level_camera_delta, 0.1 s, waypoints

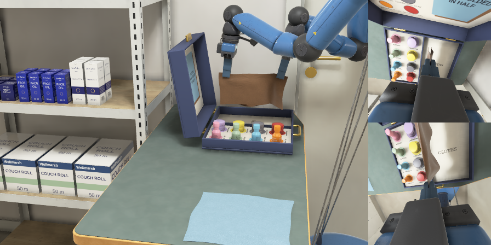R 355 429 1728, -27 96 -11, 22 17 96, 3. L 155 429 1773, -10 99 2, 22 1 97, 3. Base. Camera 661, -1 33 94, 100 2 0

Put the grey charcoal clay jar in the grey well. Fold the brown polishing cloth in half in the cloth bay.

R500500500500500500502 L500500500500500498502 B500500500
